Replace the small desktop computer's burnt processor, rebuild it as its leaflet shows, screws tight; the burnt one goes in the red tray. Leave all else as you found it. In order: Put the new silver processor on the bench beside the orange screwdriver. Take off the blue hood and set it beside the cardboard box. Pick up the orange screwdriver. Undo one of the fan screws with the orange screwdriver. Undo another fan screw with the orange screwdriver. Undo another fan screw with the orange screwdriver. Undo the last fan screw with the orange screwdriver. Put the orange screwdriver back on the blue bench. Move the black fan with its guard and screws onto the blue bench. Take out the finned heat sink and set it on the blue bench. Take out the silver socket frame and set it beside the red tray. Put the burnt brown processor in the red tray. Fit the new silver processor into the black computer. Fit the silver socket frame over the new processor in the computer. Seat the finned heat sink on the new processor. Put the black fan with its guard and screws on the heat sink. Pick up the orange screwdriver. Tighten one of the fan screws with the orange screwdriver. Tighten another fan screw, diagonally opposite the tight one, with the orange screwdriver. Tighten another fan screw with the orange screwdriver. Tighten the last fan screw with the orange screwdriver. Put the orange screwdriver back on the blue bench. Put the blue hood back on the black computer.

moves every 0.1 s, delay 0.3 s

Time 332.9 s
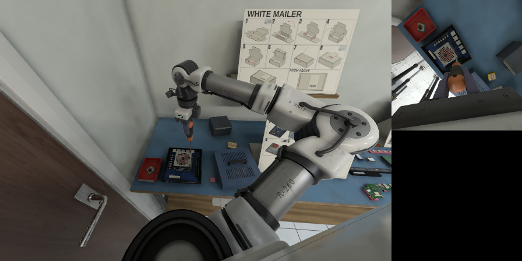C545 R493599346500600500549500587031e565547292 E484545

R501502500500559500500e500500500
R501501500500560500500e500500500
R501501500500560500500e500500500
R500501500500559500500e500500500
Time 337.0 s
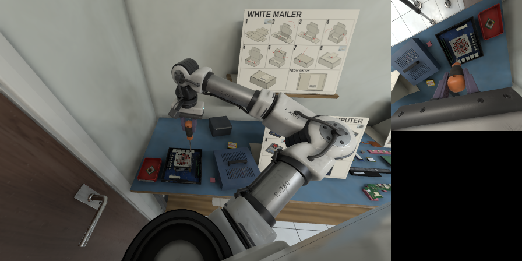C545 R494598345500600500401500516031e566556295 E484545

R499502500500558500500
R499502501500560500500e497484495
R499502501500560500500
R500502501500560500500e497486495
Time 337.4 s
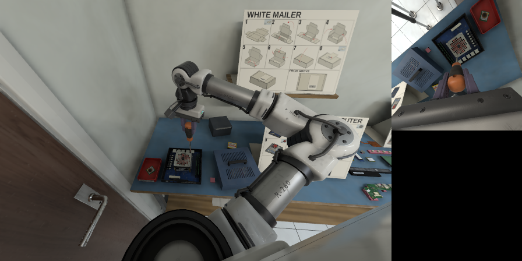C545 R493600345500600500414500551031e566555294 E484545

R500502501500561500500e499494498
R500502501500561500500e499498500
R500502501500560500500e500501501
R500502501500560500500e501505502
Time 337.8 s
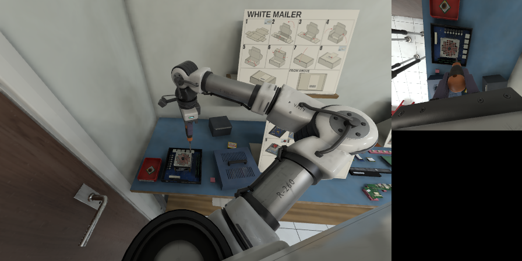C545 R493600345500600500483500599031e565548292 E484545

R500502500500560500500e500502501
R501502500500561500500e500501500
R501502500500561500500e501500499
R501502500500560500500e501502500
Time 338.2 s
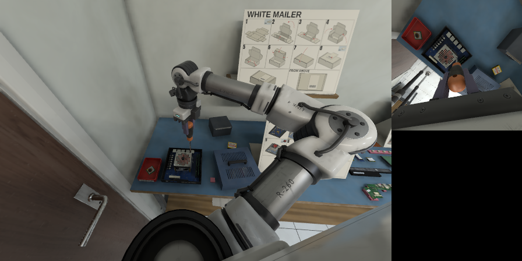C545 R493600346500600500564500576031e565548292 E484545

R501502500500560500500e500499499
R501502500500560500500e501502500
R500502499500561500500e501499499
R500502499500561500500e501501500
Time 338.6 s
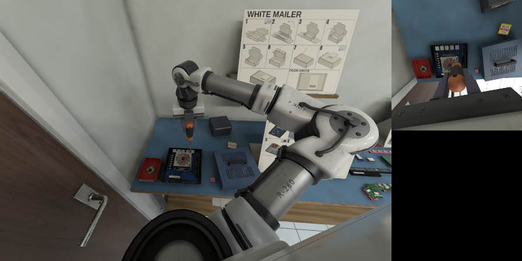C545 R494600346500600500600500500031e565547292 E484545

R500502499500560500500e501499498
R500502499500560500500e501499498
R500502499500560500500e499493496
R500502499500557500500e501500499
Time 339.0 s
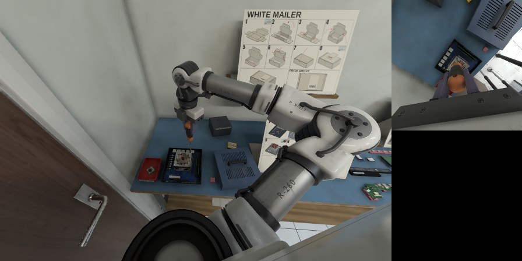C545 R494600346500600500565500424031e565547291 E484545

R500502500500537500500
R500502500
hold
R500502500500500500500
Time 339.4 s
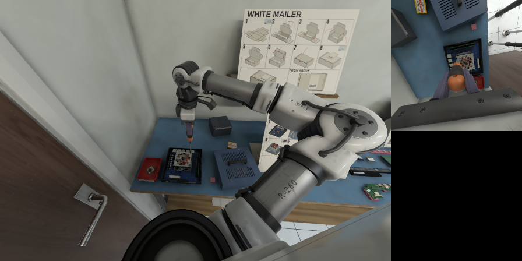C545 R494600345500600500489500401031e565546290 E484545

R500501500
R500498500
R500495500500496500500
R500495500500476500500
R500497501500454500500e504522509
